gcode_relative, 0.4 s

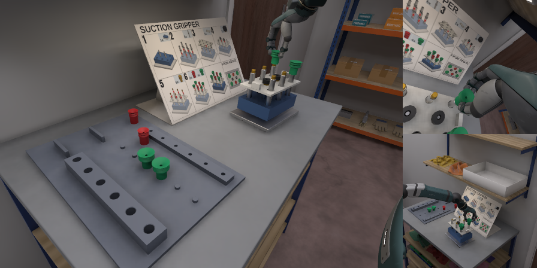R 591 -225 195, -1 0 -100, 91 -41 -1, 28, tips 16 25 124, 24 67 125, 6 68 125. Base. Camera 224 507 365, 57 -62 -54, -71 -70 5

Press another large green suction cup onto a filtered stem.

G91 G1 X0.0 Y0.2 Z-15.9 A-0.2 B0.2 C-0.1 S12.8
